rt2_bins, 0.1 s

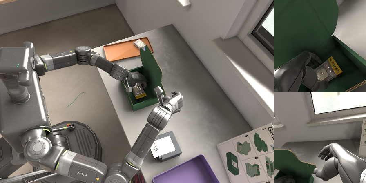R 677 -199 999, 13 70 -71, 98 -18 0, 38, tips 15 21 124, 21 73 125, 4 74 125, -13 74 121, -27 76 109. L 611 2 804, 0 0 -100, -100 4 0, 61, tips 15 -9 125, 21 -84 125, 4 -85 125, -13 -85 121, -27 -87 109. Base. Camera 350 -543 1817, 21 45 -87, 91 -41 1

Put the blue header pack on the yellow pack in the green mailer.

0 128 128 128 128 128 128 155 128 128 128 128 128 128 128 128 128 128 128 128 128 128 128 127 131 144 128 128 130 93 128 128 128 128 128 128 128 128 128 128 128 128 128 128 128 128 128 128
